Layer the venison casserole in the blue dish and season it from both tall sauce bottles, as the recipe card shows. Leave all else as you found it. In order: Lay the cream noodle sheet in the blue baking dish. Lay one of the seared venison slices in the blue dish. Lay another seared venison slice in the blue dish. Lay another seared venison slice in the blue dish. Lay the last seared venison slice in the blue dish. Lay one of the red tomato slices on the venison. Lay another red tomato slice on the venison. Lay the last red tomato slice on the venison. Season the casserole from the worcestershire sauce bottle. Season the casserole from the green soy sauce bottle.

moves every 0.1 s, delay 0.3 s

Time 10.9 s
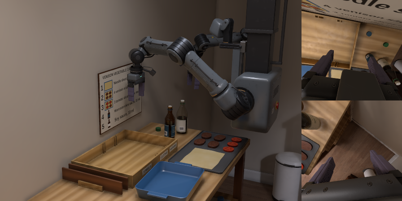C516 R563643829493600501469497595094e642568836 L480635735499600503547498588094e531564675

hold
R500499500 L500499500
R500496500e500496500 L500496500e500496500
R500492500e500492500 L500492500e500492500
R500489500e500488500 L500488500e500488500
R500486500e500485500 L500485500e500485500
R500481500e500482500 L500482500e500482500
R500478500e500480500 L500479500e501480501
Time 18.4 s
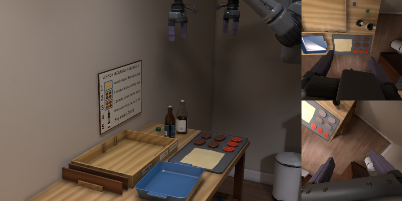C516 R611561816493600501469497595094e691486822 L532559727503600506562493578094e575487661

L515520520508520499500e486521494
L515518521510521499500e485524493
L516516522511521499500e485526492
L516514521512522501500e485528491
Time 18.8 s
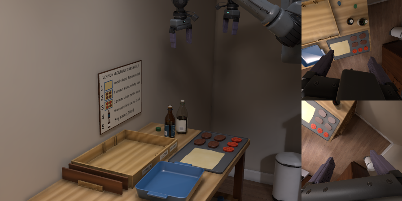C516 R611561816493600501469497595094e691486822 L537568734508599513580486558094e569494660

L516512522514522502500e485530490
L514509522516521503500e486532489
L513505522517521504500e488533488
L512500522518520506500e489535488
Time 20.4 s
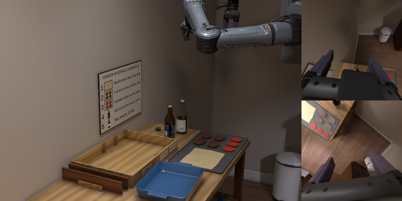C516 R612561816493600501469497595094e691486822 L552557769509552585583543465094e556555644

L476500483511489506500e517544490
L481515484509489499500e520544491
L485527486506489494500e522542492
L489537487504489491500e526543493
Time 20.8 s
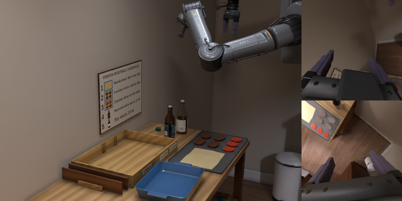C516 R611561816493600501469497595094e691486822 L543547764494533594576563483094e559568640

L494543488503490488500e529541493
L497547487503490487500e532539491
L498549484502489486500e534536489
L499550481501488486500e536534489
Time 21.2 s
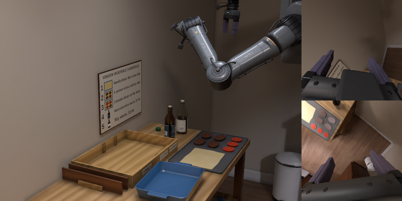C516 R611561816493600501469497595094e691486822 L536558757480525595581559502094e569587637

L500550479500488486500e538530489
L502550476500488486500e539527488
L503550474499488487500e541524487
L505550471498487487500e541520486
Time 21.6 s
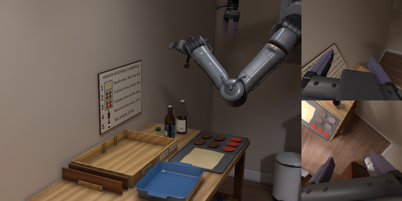C516 R612561816493600501469497595094e691486822 L535579750470527591590541518094e584603632

L506550469498487487500e542517486
L508549467497487487500e542514486
L510548465496487487500e542510486
L512546463496488488500e542507485
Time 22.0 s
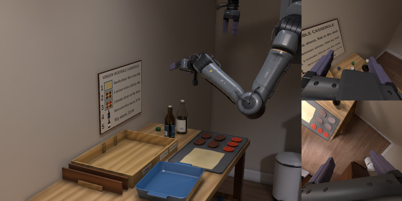C516 R612561816493600501469497595094e691486822 L536601739460536584591522534094e602613626

L515544462495488489500e541505485
L516541462494488489500e539502486
L517539462494488489500e538499487
L518537461494488490500e537497487
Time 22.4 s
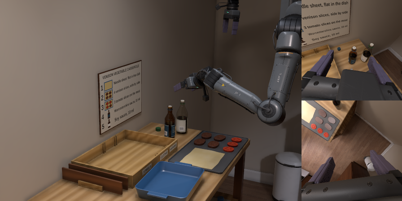C516 R611561816493600501469497595094e691486822 L540623723453549574586507551094e620618619

L520535461494489491500e536496487
L520531462494490491500e533494488
L521528463494490491500e531492490
L521525464494491492500e529491490
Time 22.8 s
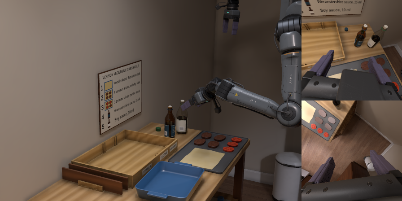C516 R611561816493600501469497595094e691486822 L547640706450562560576499565094e637618613

L521523465494492493500e527491491
L520520467494492493500
L519517470495493494500
L518515472495494495500
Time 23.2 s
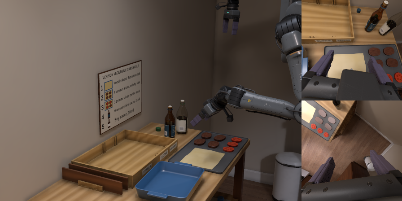C516 R612561816493600501469497595094e691486822 L557653689451574546565496576094e651615608

L518514474495494495500
L516511477495495495500
L514509480496496496500e514494498
L511507483497496497500
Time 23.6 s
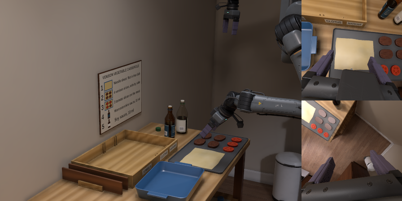C516 R612561816493600501469497595094e691486822 L565660676453581535556497583094e661610604

L510506486497496497500
L507504489497497498500
L506503492
L504502495499499499500
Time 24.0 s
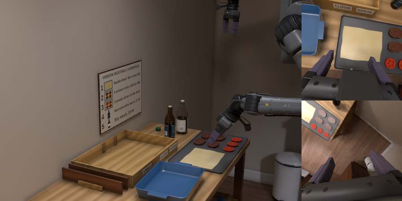C516 R612561816493600501469497595094e691486822 L571665667456586527550499587094e667607602

hold
hold
hold
L497504502500500500460
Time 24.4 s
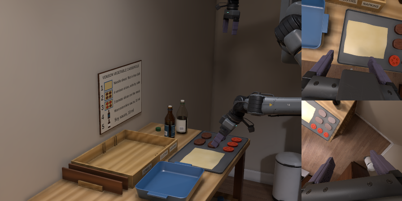C516 R612561816493600501469497595094e691486822 L574666662458588523547500588094e670605601

L493509504500500500460
L486517507500500500460
L480524510
L476529513
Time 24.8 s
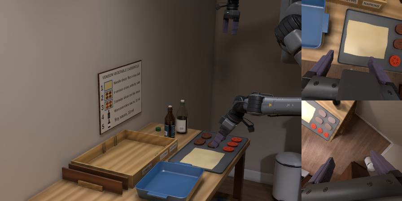C516 R612561816493600501469497595094e691486822 L573667663458588522547500588094e669606602

L475532513500500500460
L474532513
L475530512
L479525510
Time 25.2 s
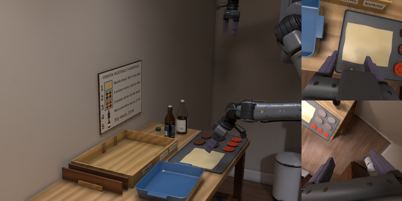C516 R612561816493600501469497595094e691486822 L565677667458588522547500588066e661611606

L485519508
L490514506
L493510504
L496505502
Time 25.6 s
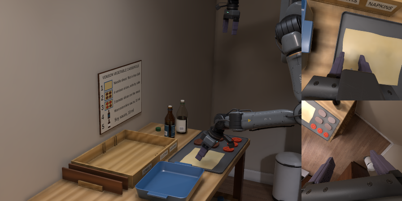C516 R611561816493600501469497595094e691486822 L555690672458588522547500588040e650617613

hold
hold
hold
L500502500
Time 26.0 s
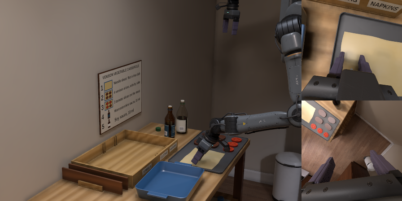C516 R611561816493600501469497595094e691486822 L551695674458588522547500588040e646619615

L499505500
L499506500
L500505499
L500500500
hold
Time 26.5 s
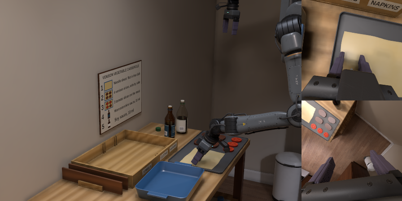C516 R612561816493600501469497595094e691486822 L551696674458588522547500588040e646619616

hold
hold
hold
hold
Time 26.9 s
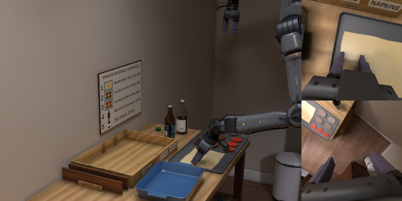C516 R612561816493600501469497595094e691486822 L551696674458588522547500588040e646619616

hold
L500501499500500500490
L500501500500500500490
L500501500500500500490
hold
L500501499500500500490
L500501500500500500490
L500501500500500500490
L500501500500500500490
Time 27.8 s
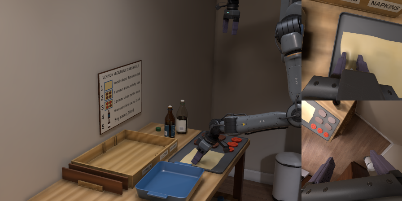C516 R611561816493600501469497595094e691486822 L551696674458588523547500588030e646619616

L501501500500500500490
L501501500500500500492
L501501500500500500495
hold
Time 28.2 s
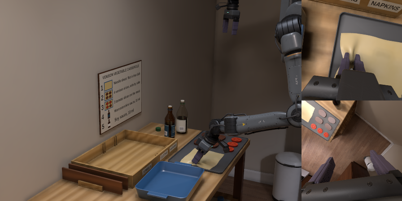C516 R611561816493600501469497595094e691486822 L551696674458588523547500588011e646619616

hold
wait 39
L500494499
L499486498
L497472497
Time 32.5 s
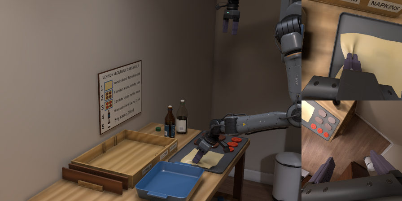C516 R611561816493600501469497595094e691486822 L551696674457588523547500588004e646619616

L496461496
L495454495
L494452496
L494451496
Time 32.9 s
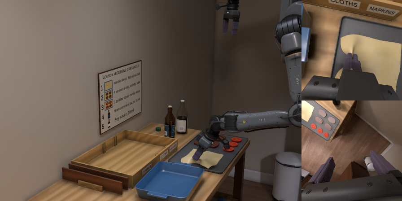C516 R612561816493600501469497595094e691486822 L550689674457588523547500588004e647619615

L494451495
L491454492e475511530
L487460487500499500500e458503506
L481472479500497500500e456493478
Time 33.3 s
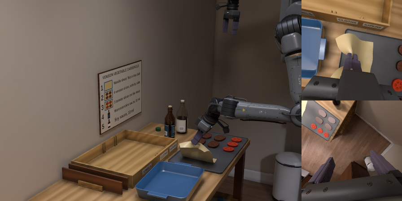C516 R612561816493600501469497595094e691486822 L548668672457587523547500588004e648620618

L477485473501497500500e465485464
L475496472501497500500e477481461
L476503471500497500500e486481464
L479509471500498501500e496486475
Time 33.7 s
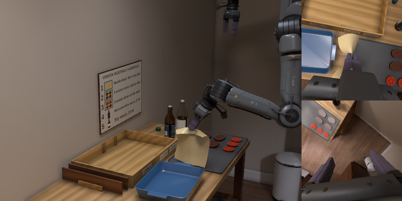C516 R611561816493600501469497595094e691486822 L543651666456587522545501589004e635621621

L482514470501498501500
L486519471
L487521471
L488522472
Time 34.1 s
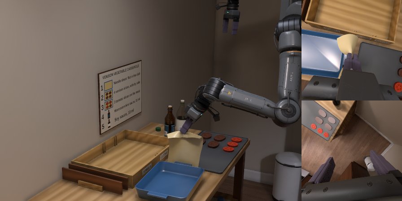C516 R611561816493600501469497595094e691486822 L532652653455587521542500591004e628614606

L489523472
L489524473
L488524473
L488525474
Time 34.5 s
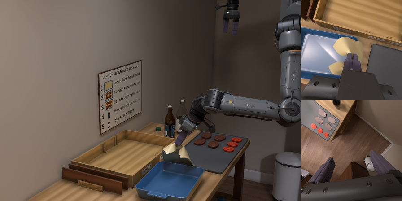C516 R612561816493600501469497595094e691486822 L526661641454587521541499591004e629612603

L489525475
L490524475
L490523476
L491523477
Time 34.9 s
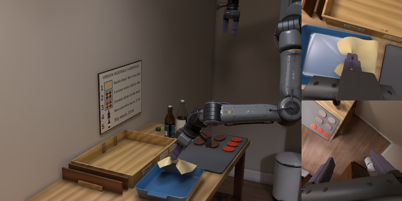C516 R611561816493600501469497595094e691486822 L521672629454586521541499591004e627610601

L491523478
L491523478
L491523479
L492519481
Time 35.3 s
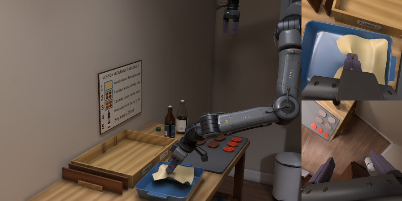C516 R611561816493600501469497595094e691486822 L516683618454586521541499591004e623609600

L494515485
L495511489
L497508491499500500511
L497504493
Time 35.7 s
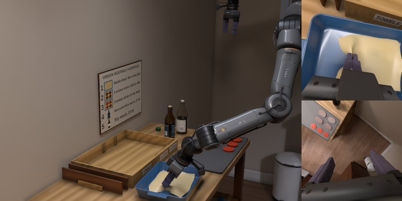C516 R612561816493600501469497595094e691486822 L512692609454586521541499591004e615607601

L499503494500500499523
L499503494500500499500
L499503494500500500514
L499503494
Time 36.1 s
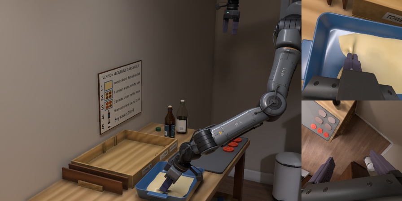C516 R611561816493600501469497595094e691486822 L510695605454586521541500591008e611606602

L500503494500500499508
L500503495
L500503496
hold
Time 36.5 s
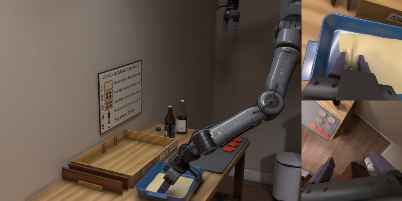C516 R611561816493600501469497595094e691486822 L509695602453586521541500591036e609605602

hold
hold
L503497502
L504489504
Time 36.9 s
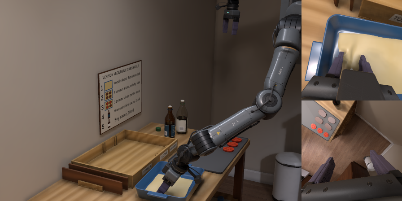C516 R611561816493600501469497595094e691486822 L508695601454586521541500591044e607604602

L507476510
L510467518500500500540
L517468528500500500540
L522474537500500500540
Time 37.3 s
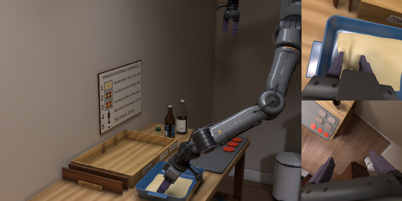C516 R612561816493600501469497595094e691486822 L510692602454586521541499591044e609604601

L526485543500500500540
L527494546500501500540e529514511
L528499548500501499535
L528500548
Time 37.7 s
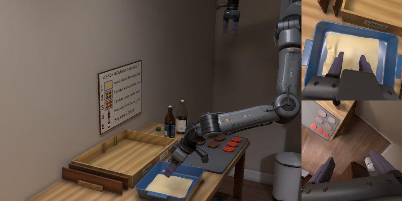C516 R611561816493600501469497595094e691486822 L518679615454586520541500591050e622607597

L528501547
L528502546
L527501546500501500500
L527500547
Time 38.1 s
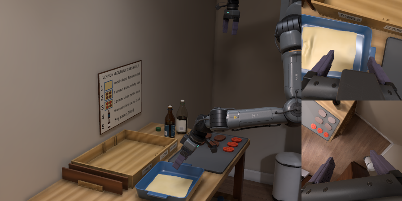C516 R611561816493600501469497595094e691486822 L530678636455587520541500591092e634612602

L528501547
L528501547
L528501546
L528500546500501499500
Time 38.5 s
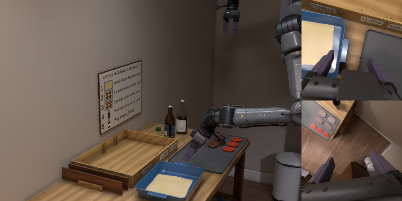C516 R611561816493600501469497595094e691486822 L542678656455587520542500591092e644616608

L528500546
L527500547
L528501547
L527501546
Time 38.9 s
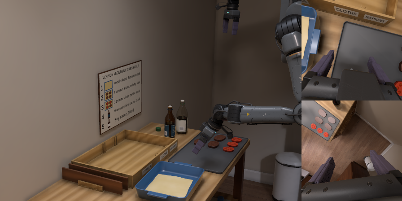C516 R612561816494600501469497595094e691486822 L555679676456587521542500591092e651617612

L527501546
L528503546
L528505545
L527507545e473509527
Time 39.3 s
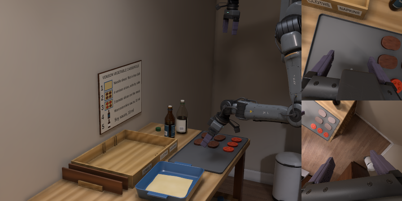C516 R612561816494600501469497595094e691486822 L567679697456587521543500590092e646618613

L525508542
L522508537
L518507527499501499500
L511505517
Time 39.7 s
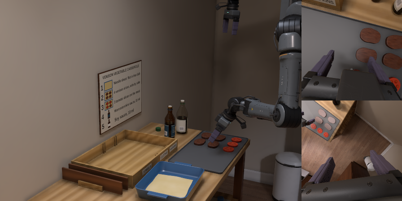C516 R612561816494600501469497595094e691486822 L579681716456587521543500590092e634622622

L504502507500500500500
hold
L500500500
hold
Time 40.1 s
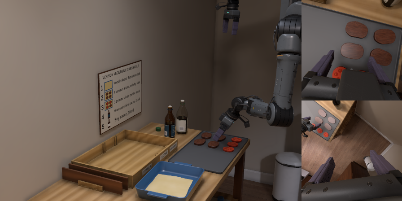C516 R611561816493600501469497595094e691486822 L586684727456588520543501590092e631624633

L500501500
L498503501
L495507502500498500500
L491513503500497500500
L489517505501497500500
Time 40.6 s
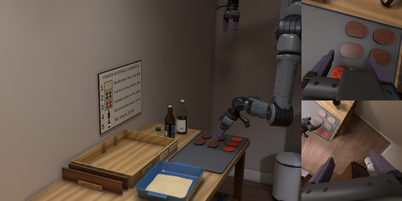C516 R612561816493600501469497595094e691486822 L586684727456588520543500590092e631624633

L489518505501498500500
L490516504500498500500
L492512503
L495509502
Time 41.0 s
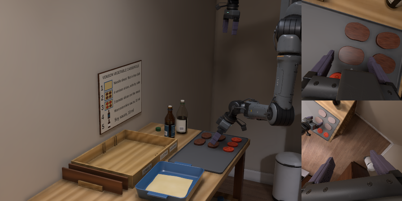C516 R612561816493600501469497595094e691486822 L582691729456587519539500592092e633625637

hold
hold
L500500500
L500501500500500500480
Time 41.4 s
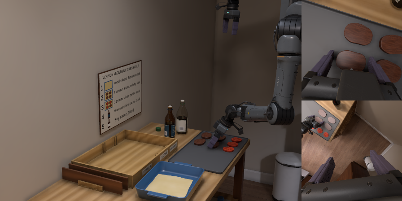C516 R612561816493600501469497595094e691486822 L579696730455588518538500593092e634625641

hold
hold
hold
hold
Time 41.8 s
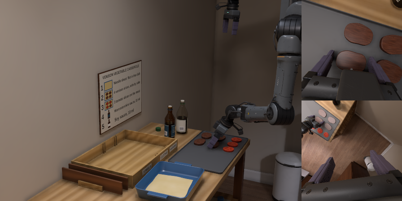C516 R612561816493600501469497595094e691486822 L579696730455588518538500592092e634625641

hold
L500500500500500500496
hold
hold
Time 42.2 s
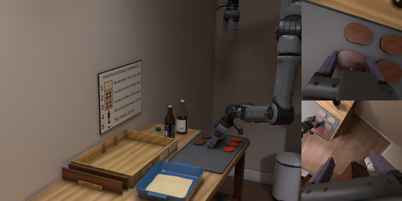C516 R611561816493600501469497595094e691486822 L579696730455588518538500592074e634625641

hold
L498494498
L496487494500500500496
L492478487500500500490
L489472482
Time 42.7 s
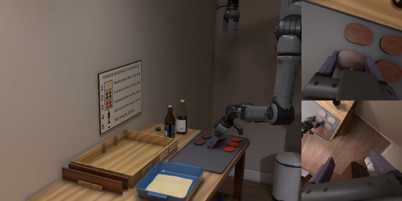C516 R612561816493600501469497595094e691486822 L579696730455588518538500592072e634625641

L492481487500500500507
hold
hold
hold
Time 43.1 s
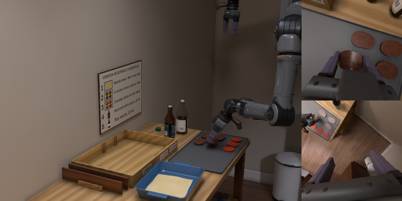C516 R611561816493600501469497595094e691486822 L575686724455587519538500592064e632624635

hold
L500500500
L499499499
L497495495
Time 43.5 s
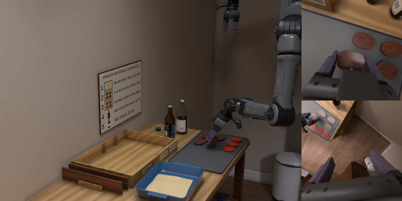C516 R612561816493600501469497595094e691486822 L575685724455588519538500592073e632624634

L493490487
L486485477
L480485468
L475489461
L473494457
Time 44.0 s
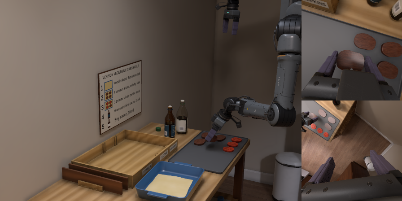C516 R612561816493600501469497595094e691486822 L574683721455588519538500592073e632624631

L472497456500500501500
L472499455
L472499455501501501500
L472499455
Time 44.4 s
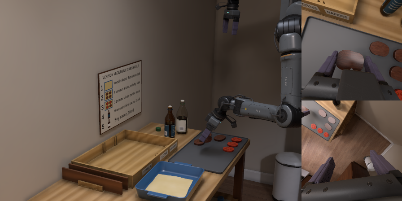C516 R612561816493600501469497595094e691486822 L563678705456588519538500592073e640622622

L472499455
L472499454e497502504
L473499455e490502502
L472499455500500501500
